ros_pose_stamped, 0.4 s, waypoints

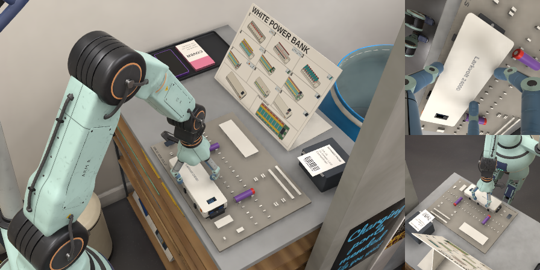R 393 149 52, 13 2 -99, 99 1 13, 85, tips 0 -59 147, 38 25 147, -40 26 147. Base. Camera 40 -531 1062, 32 59 -74, 88 -48 0
pose: {position: {x: 0.3929, y: 0.1488, z: 0.0520}, orientation: {x: 0.701, y: 0.711, z: 0.051, w: 0.038}}
gripper: {position: 0.0850}
thumb: {thumb_x: 0.0000, thumb_y: -0.0587, thumb_z: 0.1466}
index: {index_x: 0.0376, index_y: 0.0253, index_z: 0.1465}
middle: {middle_x: -0.0398, middle_y: 0.0257, middle_z: 0.1465}
base: {forward: 0.0000, left: 0.0000, turn_left: 0.000}

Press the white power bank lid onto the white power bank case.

pose: {position: {x: 0.3935, y: 0.1479, z: 0.0495}, orientation: {x: 0.701, y: 0.711, z: 0.051, w: 0.038}}
gripper: {position: 0.0703}
thumb: {thumb_x: 0.0000, thumb_y: -0.0483, thumb_z: 0.1468}
index: {index_x: 0.0338, index_y: 0.0191, index_z: 0.1457}
middle: {middle_x: -0.0355, middle_y: 0.0174, middle_z: 0.1455}
base: {forward: 0.0002, left: 0.0000, turn_left: 0.000}
